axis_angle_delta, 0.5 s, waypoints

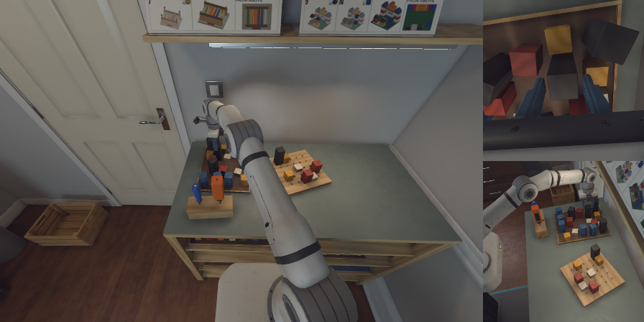R 741 291 108, 0 0 -100, 100 -8 0, 47. Base. Camera 4 151 755, 69 1 -72, 1 -100 0

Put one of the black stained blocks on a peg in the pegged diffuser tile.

position: 0.0 0.0 -0.8; rotation: 0.03 -0.04 -1.00 0.5
base: 0.1 0.0 0.0
